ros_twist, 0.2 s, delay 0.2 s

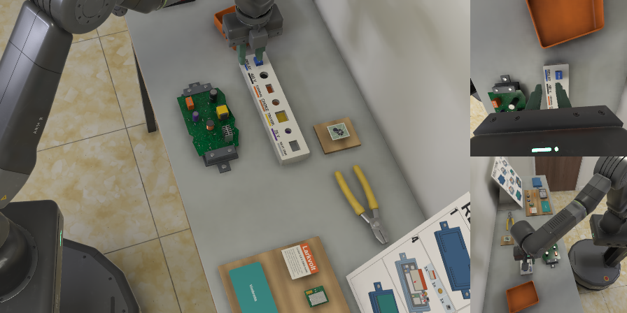R 579 378 74, 0 1 -100, 97 22 0, 27. Camera 446 -437 1091, 7 49 -87, 100 -9 3

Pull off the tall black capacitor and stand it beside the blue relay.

twist: {linear: {x: -0.134, y: -0.117, z: 0.001}, angular: {x: 0.00, y: 0.00, z: 0.00}}
gripper: {position: 0.027}
